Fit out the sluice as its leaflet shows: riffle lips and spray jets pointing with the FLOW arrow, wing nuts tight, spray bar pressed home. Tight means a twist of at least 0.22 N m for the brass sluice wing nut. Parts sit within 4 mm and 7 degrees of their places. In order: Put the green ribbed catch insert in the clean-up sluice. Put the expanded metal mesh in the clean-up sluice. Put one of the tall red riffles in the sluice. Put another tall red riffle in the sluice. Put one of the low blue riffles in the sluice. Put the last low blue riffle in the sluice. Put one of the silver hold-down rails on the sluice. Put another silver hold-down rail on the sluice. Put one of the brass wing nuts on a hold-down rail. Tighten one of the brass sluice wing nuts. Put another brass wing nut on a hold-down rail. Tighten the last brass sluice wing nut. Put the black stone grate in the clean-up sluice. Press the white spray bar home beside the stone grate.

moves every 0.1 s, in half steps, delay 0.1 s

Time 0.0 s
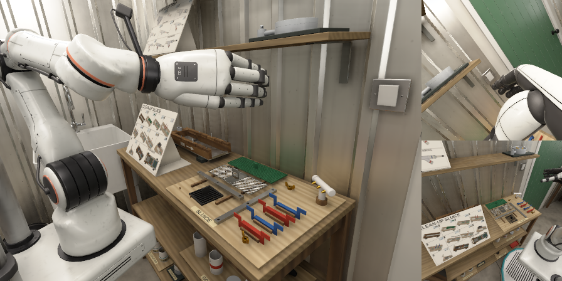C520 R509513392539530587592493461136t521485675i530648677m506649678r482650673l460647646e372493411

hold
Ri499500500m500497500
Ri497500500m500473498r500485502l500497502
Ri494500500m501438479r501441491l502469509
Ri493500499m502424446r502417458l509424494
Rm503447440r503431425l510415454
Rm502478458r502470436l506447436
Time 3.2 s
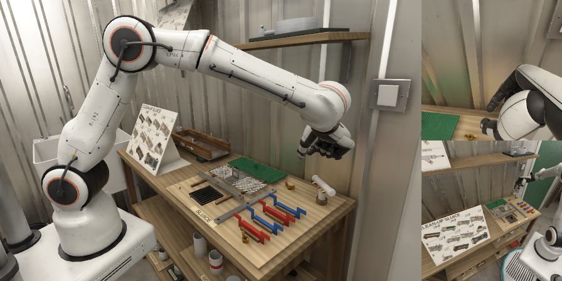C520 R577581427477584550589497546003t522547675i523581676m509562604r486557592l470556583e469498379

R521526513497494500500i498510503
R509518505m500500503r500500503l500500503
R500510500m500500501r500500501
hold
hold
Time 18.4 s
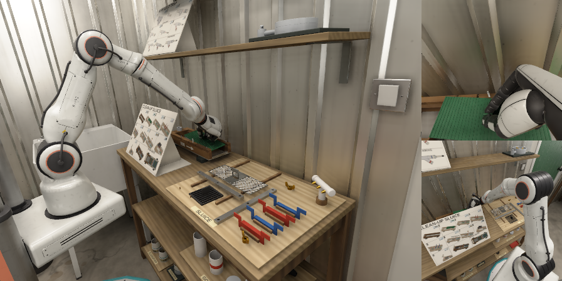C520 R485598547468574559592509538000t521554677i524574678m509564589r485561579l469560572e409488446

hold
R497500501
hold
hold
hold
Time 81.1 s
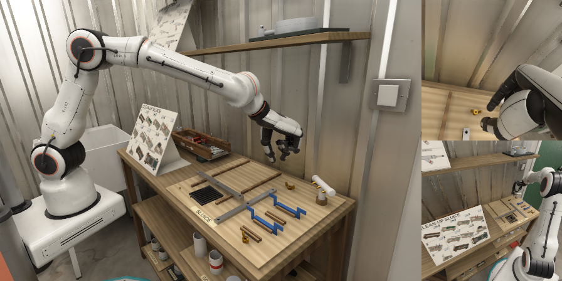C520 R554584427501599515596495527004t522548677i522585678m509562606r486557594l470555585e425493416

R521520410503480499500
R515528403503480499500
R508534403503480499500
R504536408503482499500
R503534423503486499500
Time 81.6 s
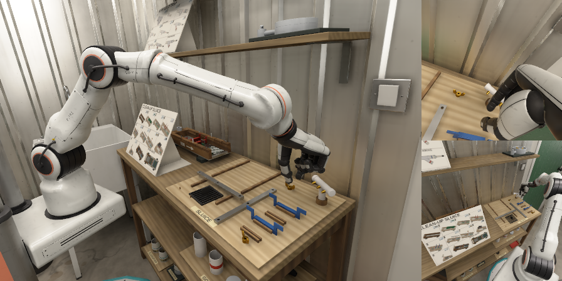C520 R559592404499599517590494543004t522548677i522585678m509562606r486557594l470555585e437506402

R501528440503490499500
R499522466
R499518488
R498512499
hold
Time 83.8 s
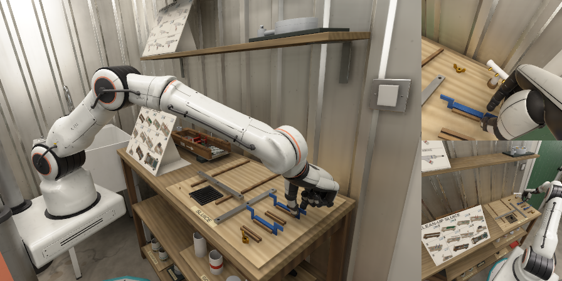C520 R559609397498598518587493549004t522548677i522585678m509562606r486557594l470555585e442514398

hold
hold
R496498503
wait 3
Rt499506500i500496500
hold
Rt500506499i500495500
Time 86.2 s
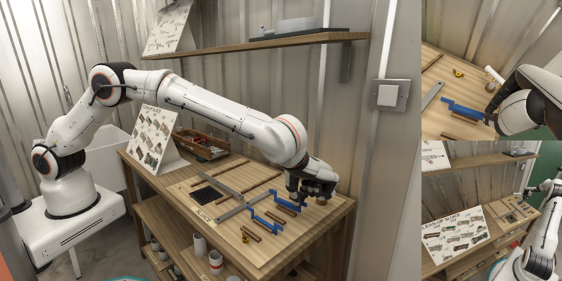C520 R559603397498598518587493549000t521558676i523576678m509562593r486558583l470558575e441512399

R495478513498504499500m500501497r499502498l500501498
R489466530498506499500
R481456555497510501500m500502498r499502499
R477456573497514501500
R471454588497518501500
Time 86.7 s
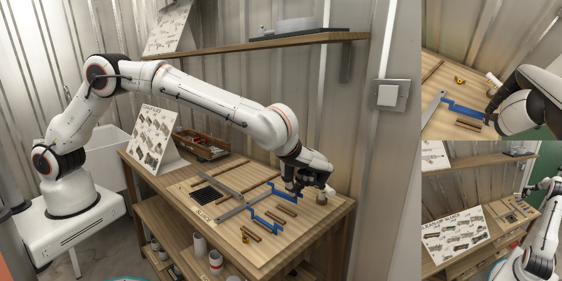C520 R556596406499599517590494544000t521558676i523576678m509564589r485560580l469559572e433502406

R468458591496520503500
R466464590496522503500
R463472582496520500500
R465480574496518500500
R467484566497518501500
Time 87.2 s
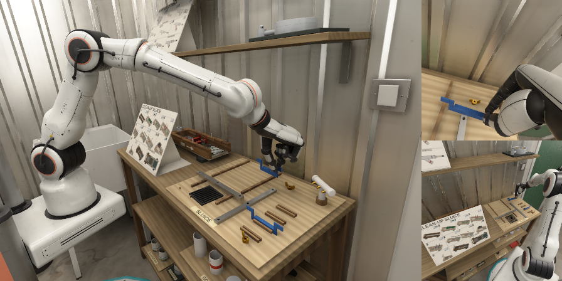C520 R547586429501599514597495525000t521558676i523576678m509564589r485560580l469559572e418489418

R471490557499516502500
R472490551499514502500
R475492546497514501500
R477494542497514501500
R478494540497512501500
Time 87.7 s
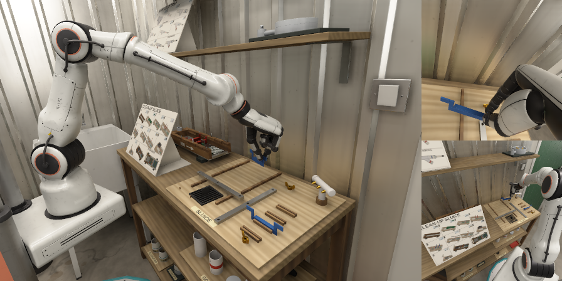C520 R540584443503599513599496510000t521558676i523576678m509564589r485560580l469559572e409484424

R479494537497510501500
R480494535500510500500
R478498534499512502500
R478496534499512502500
R480496535497510501500
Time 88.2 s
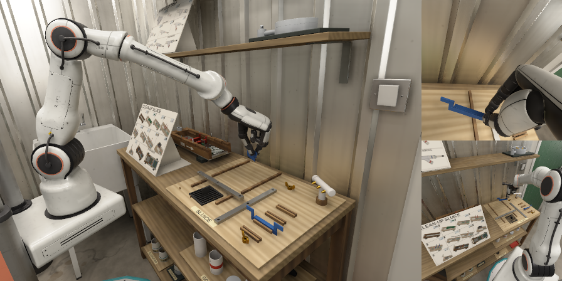C520 R535583453504599511600496499000t521558676i523576678m509564589r485560580l469559572e404482427

R480498535498512499500
R479496537498512499500
R476496539499512502500
R475498541499514502500
R474498543498514499500
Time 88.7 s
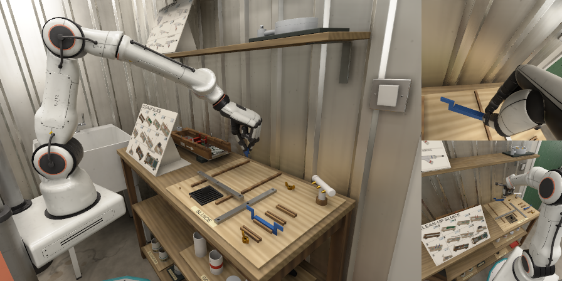C520 R528583464505599510599496486000t521558676i523576678m509564589r485560580l469559572e400481430

R471496548498516499500
R468496555498520499500
R461498563498522499500t503519493r500501499
R455500576497526501500
R449500588497530501500
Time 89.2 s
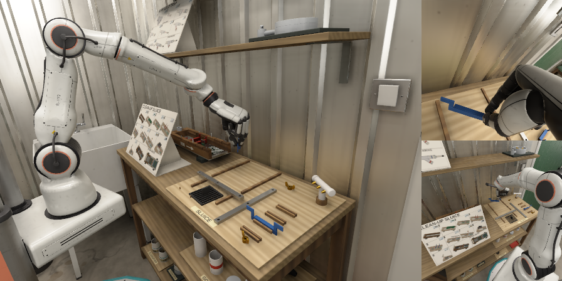C520 R520582478508599507595495470000t521558676i523576678m509564589r486561580l469559572e397481435

R445500596498532499500
R443500595500532500500
R441502596500532500500
R441502596499534502500
R442502594499534502500
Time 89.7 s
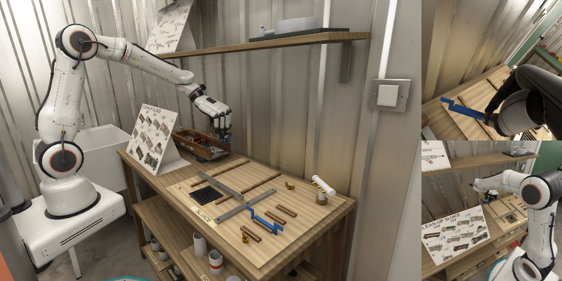C520 R505582503512599504581492442000t521558676i523576678m509564589r486561579l469559572e400485449

R440502593500532500500
R437502589500532500500
R435502584500532500500
R435504575500530500500
R439508563503528499500
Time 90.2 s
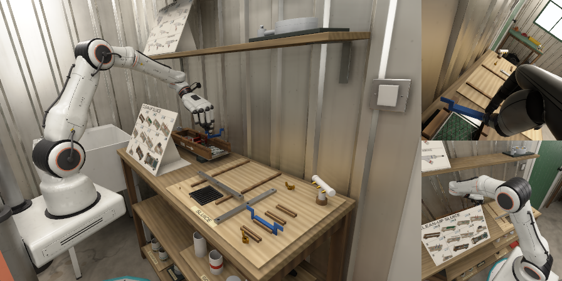C520 R488582527515599499559490420000t521558676i523576678m509564589r486561579l469559572e402495468

R452520547502522501500
R468528529501514503500
R486526511501506503500
R496516500
hold
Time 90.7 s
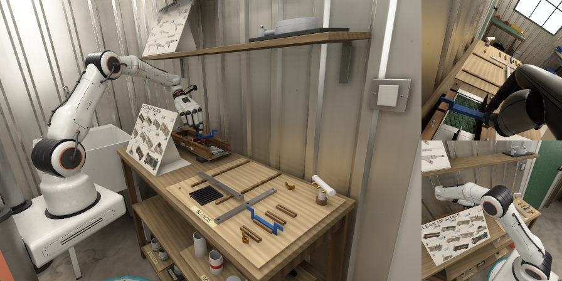C520 R479588536517599497546490412000t521558676i523576678m509564589r486561579l469559572e402501476

R499502497
hold
hold
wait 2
R500498496
hold
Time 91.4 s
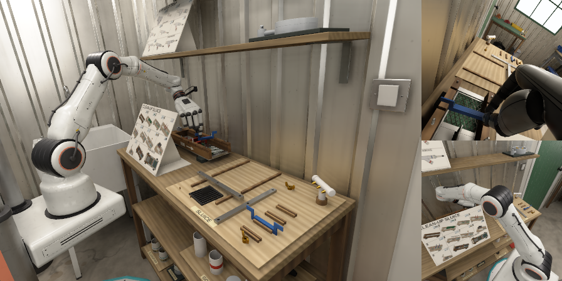C520 R479588536516599498547491412000t521558676i523576678m509564589r486561579l469559572e402501476

R502498496
hold
hold
R498502499t504518493
R497506501
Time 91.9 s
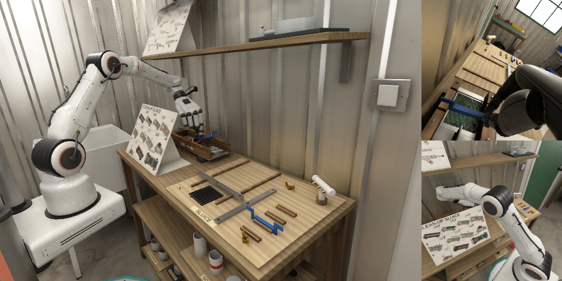C520 R479588536516599498547491412000t521558676i523576678m509564589r486561579l469559572e402501476

R497510501
R498512499
R501510498
R503508499
R503508499
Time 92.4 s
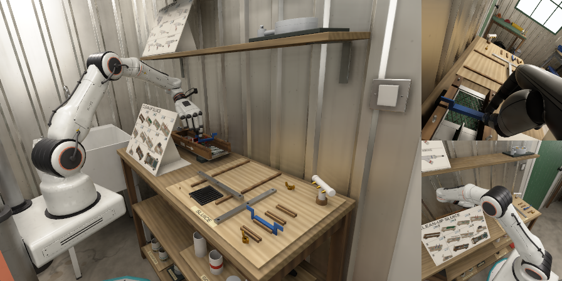C520 R479592537516599498547491412000t522557676i523575678m509564589r486561579l469559572e403502477

R501512498502500496500
R496518494507500490500
R493522492509500487500
R494518495507500490500
R497512496504500496500
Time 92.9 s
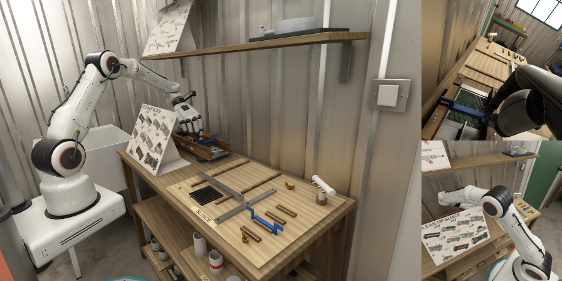C520 R479597536522597502546491412000t521557676i523576678m509564589r486561579l469559572e401500475

R499506497
R501502498501500498500
hold
hold
hold
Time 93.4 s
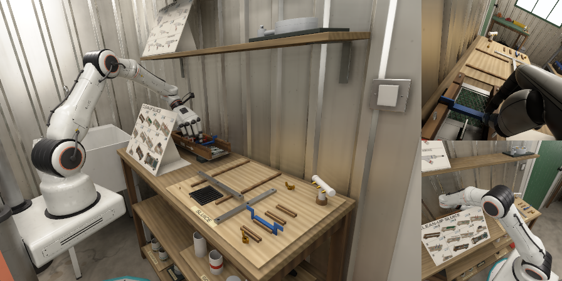C520 R479598536524597504546492411000t521557676i523576678m509564589r486561579l469559572e401500475

R499500497497498501500
R498502499
R498506499
R499510497
R501510498
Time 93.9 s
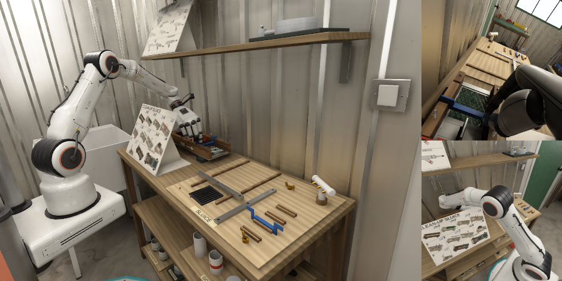C520 R478600536524597503546491412000t522557676i523576678m509564589r486561579l469559572e401500476

R501510498
R499510497
R499510497
R499510497
R501498498
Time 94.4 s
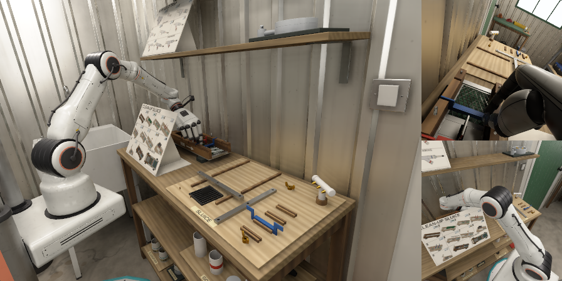C520 R479602536524597503546491412000t522557676i523575678m509564589r486561579l469559572e401501477

hold
R499496497
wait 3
R501498498t503517495i503483493
R503498499t501507498i501492497
R505496503t501500500i500501500
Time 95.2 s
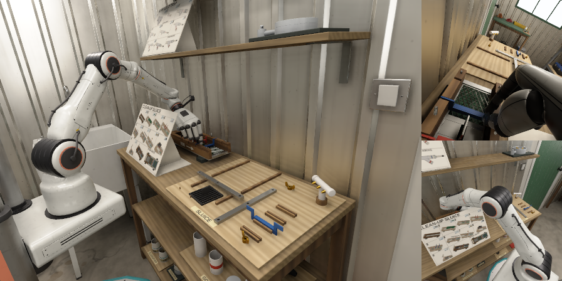C520 R479602536524597503546491412000t521557676i523576678m509564589r486561579l469559572e401501477

R507494504t501499500i500501500
Rt501498500i500501500
Rt500498500i500502500
Rt500497500i499504500
Rt500494500i499508500m500498507r500498506l501498505
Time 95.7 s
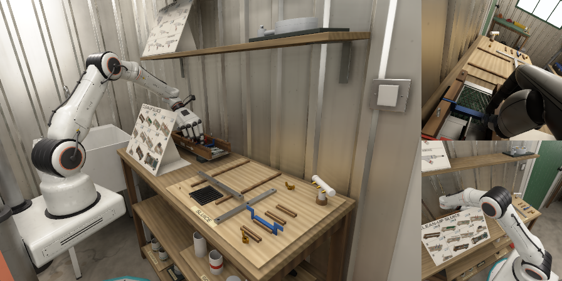C520 R480601537524597503546491412000t521554677i523579678m509564589r486561579l469559572e402502477

Ri499506500m500499505r500498505l500498505
Rm500498510r500497509l501498508
Rm500500506r500500505
R501482498m500502506r500500505l500500504
R504464496500498500500m500500503r500500503l500500502
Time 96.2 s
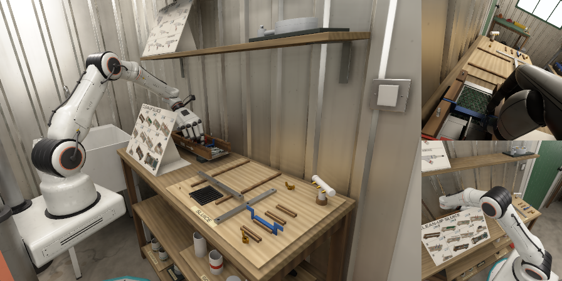C520 R480600537524597503546491412004t522549677i522585678m509563600r486559589l469556581e402501477

R522452484500496500500m500500503r500500503l500500502
R543452468499492502500r500500502l501500502
R568456454498488504500m500500503r500499502l501500502
R581462447497486501500l501499501
R584468439497486501500m500499502r500499501l500499501
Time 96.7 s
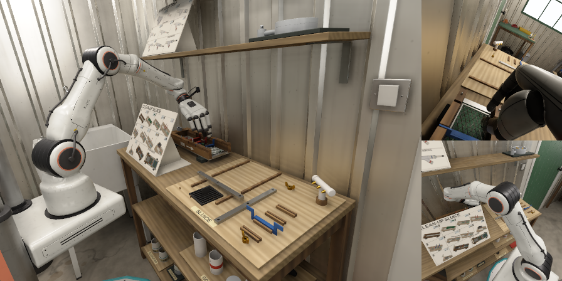C520 R494588528522598503554490417004t522548677i522585678m509562605r486557593l470556584e404496469

R582472436499484502500
R578478430499480502500
R572480420497476501500
R566484410497474501500l501500500
R557486410497474501500
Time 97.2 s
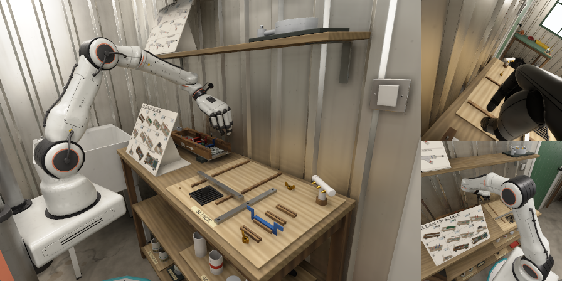C520 R515583509518598505570491430004t522548677i522585678m509562606r486557594l469555585e407490456

R555488404497472501500
R549490402499470502500
R545494402500468500500
R542494398500468500500
R539496401500470500500
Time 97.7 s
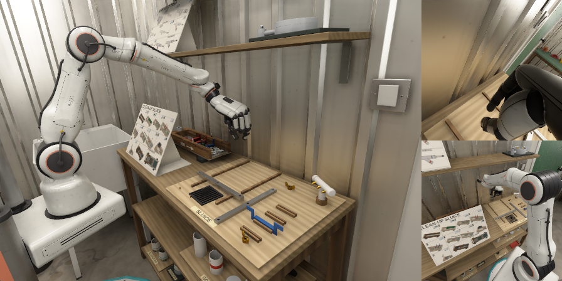C520 R529581483513599508588492453004t522548677i522585678m509562606r486557594l470555585e405485440

R533496407500472500500
R528496418500474500500
R523498428500478500500
R518498442500482500500
R515498447500484500500
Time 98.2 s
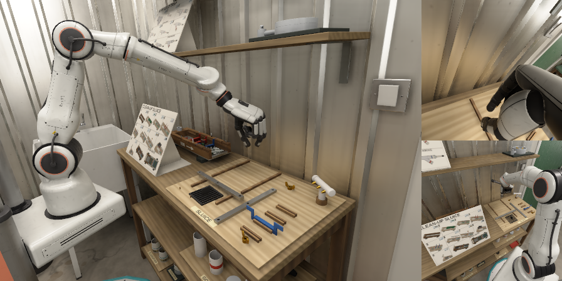C520 R537581462510599510597493475004t522548677i522585678m509562606r486557594l470555585e405483431

R513498453501486498500
R512498454501486498500
R511498461500488500500
R510498462500490500500
R510500462500488500500
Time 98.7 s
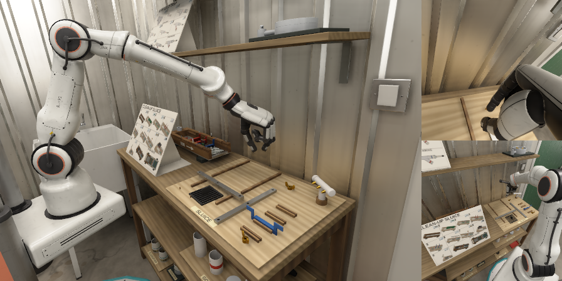C520 R541580450508599511599493488004t522548677i522585678m509562606r486557594l470555585e406483428

R509500464502488501500
R506500465502490501500
R507500463501490498500
R507498463501488498500
R507500463502488501500
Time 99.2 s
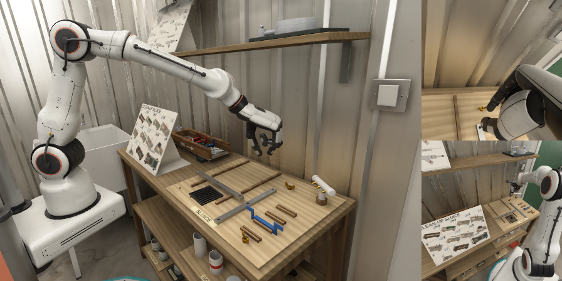C520 R544581441507599512600493499004t522548677i522585678m509562606r486557594l470555585e409484424

R508500462502488501500
R507502459500488500500
R507500454501488498500
R506502452503486499500
R507504445502484501500
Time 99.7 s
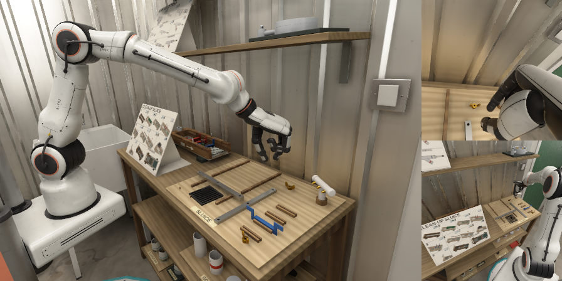C520 R546582429505599514599494511004t522548677i522585678m509562606r486557594l470555585e414487419

R506506443502484501500
R506506436503482499500
R505506428503480499500
R499512421502480501500
R492518413502480501500
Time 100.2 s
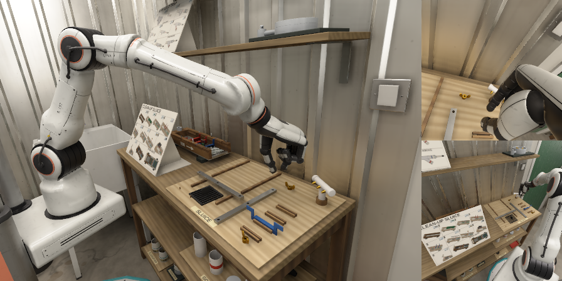C520 R548584410501599515596494529004t522548677i522585678m509562606r486557594l470555585e422492411

R481526408503480499500
R472530408503480499500
R466534407503482499500
R464534415502486501500
R468532430502488501500
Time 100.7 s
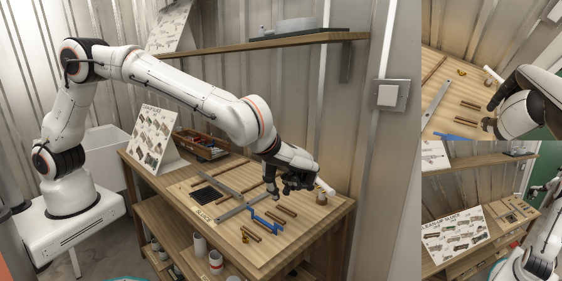C520 R541593385499598517589493545004t522548677i522585678m509562606r486557594l470555585e427499397

R476528450502490501500
R486524470
R495518488499498502500
R497510501
hold
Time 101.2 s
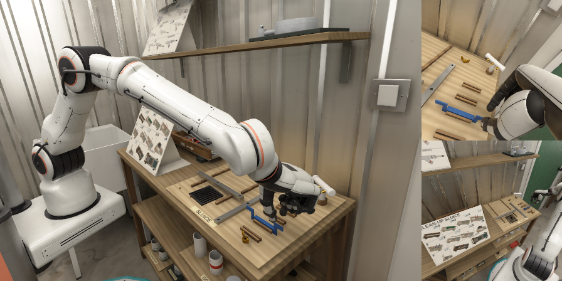C520 R538599378498598518587493549004t522548677i522585678m509562606r486557594l470555585e429503393

R499498502
hold
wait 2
R498498504
R497498505
hold
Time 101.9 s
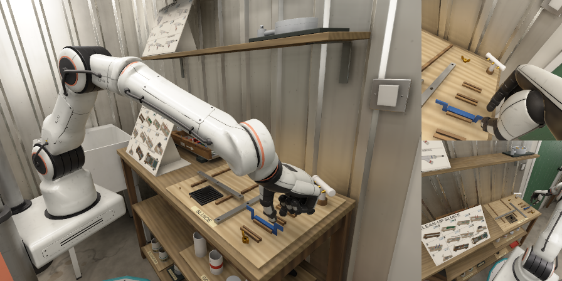C520 R538599378498598518587493549004t522548677i522585678m509562606r486557594l470555585e429502393

hold
R497514505
R497528510
R497536514
R499534515
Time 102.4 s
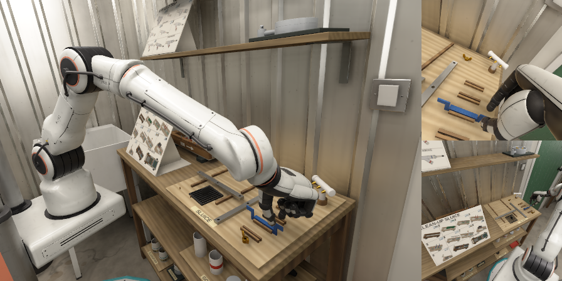C520 R538604380497598518587493549004t522548677i522585678m509562606r486557594l470555585e430503393

R498528513
R496518509
R497506505
R499502502
hold
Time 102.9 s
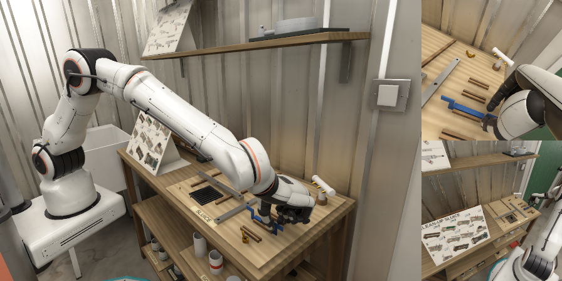C520 R538609382498598518587493549004t522548677i522585678m509562606r486557594l470555585e431504393

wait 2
Rt500505500i501495500
hold
Rt500505500i501495500
Rt499504500i500495500
Rt499504500i500495500
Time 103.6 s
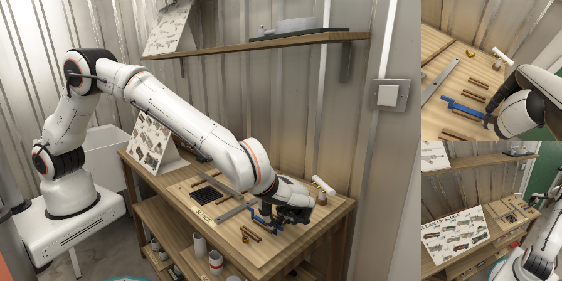C520 R538609382498598518587493549000t522554677i523579678m509562606r486557594l470555585e431504393

Rt500505500i501495500
R499496502t501505498i501495498m500500499
R499492502t501512495i502489495m500500496r500501496l500501497
R499484502t502519492i503482492m500499495r500500496l501500496
R497476501m500500495r500500496l501501496
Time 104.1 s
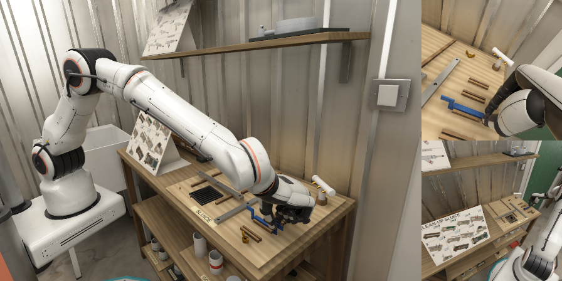C520 R538608382498598518587493549000t522556676i524575678m509562603r486558591l470556583e430503393

R497474501m500500495r500500496l501501496
R499478502i503482493m500500495r500500496
R499484502m500500496r500501496l500501497
Rm500500496r500501496l500501497
Rm500500496r500501496l500501497
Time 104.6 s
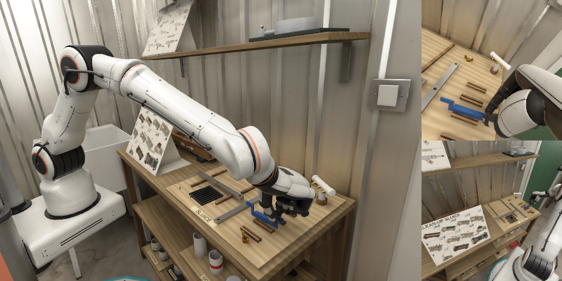C520 R538603382498598518587493549000t521557676i524575678m509562595r486558585l470557577e429502394

Rm500500496r499501496l500501497
hold
R497492505m500501497r499502498l500501498
R495478515500502500500
R488466537498506499500m500502498r500502498
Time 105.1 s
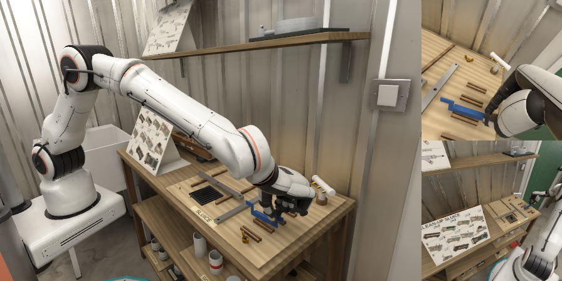C520 R538602382498598518587493549000t521557676i524575678m509562590r486559580l469559573e428501395

R479462559498510499500
R474458579497512501500
R470456590497514501500
R470458595497516501500
R468462598497518501500
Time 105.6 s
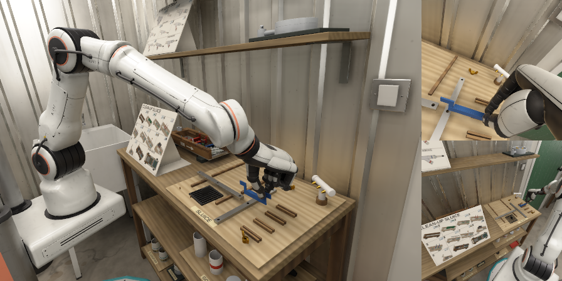C520 R532591401500599517592494539000t521557676i524575678m509564589r486561579l469559572e413487409

R470468590497520501500
R475474581497520501500
R478482570497518501500
R482486558497516501500
R486488551498516499500
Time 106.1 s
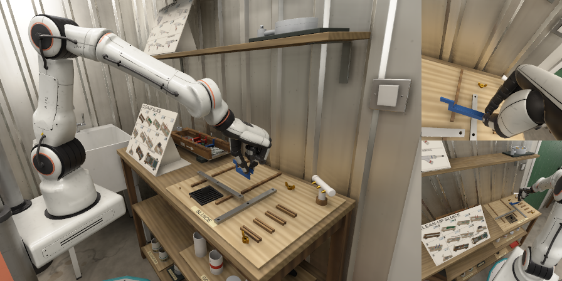C520 R525585423502599514598495521000t521557676i524575678m509564589r486561579l469559572e398481419

R486492545498514499500
R486494540499514502500
R489494535499512502500
R490494533500512500500
R491494531498510499500
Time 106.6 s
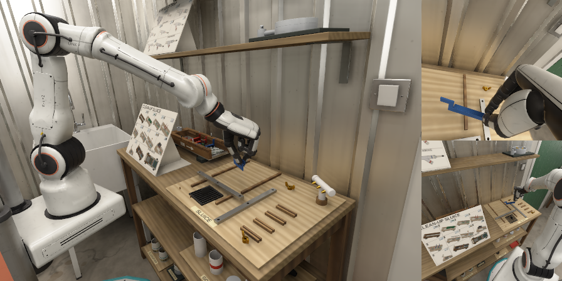C520 R522583434504599512600495508000t521557676i524575678m509564589r486561579l469559572e392479422

R492496529498510499500
R491498527499510502500
R491496527499510502500
R494496526500510500500
R494496526500510500500
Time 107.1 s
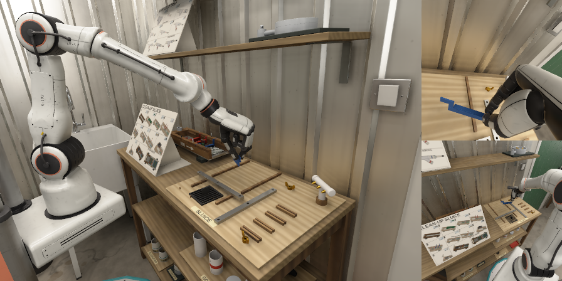C520 R520582442505599511600495498000t521557676i524575678m509564589r486561579l469559572e389479424

R492498525498510499500
R492498525498510499500
R494498526500512500500
R493496528500512500500
R491496531498512499500t503517494
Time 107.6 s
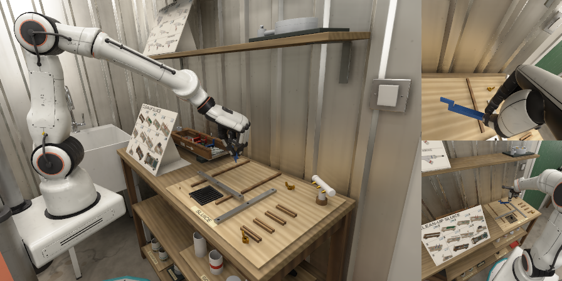C520 R518582449507599510599495487000t521557676i524575678m509564589r486561579l469559572e387478425

R490498533498514499500
R491498536500516500500
R491498540500518500500
R487498547497520501500
R485500557497524501500
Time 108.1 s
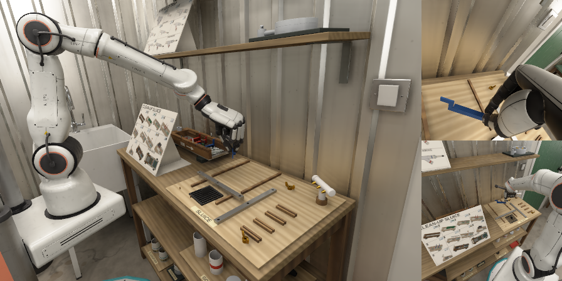C520 R515581459509599508596494472000t522557676i524575678m509564589r486561579l469559572e387479427

R484500568498528499500
R480500575500532500500
R477500582500534500500
R476500584498534499500
R475502586498534499500
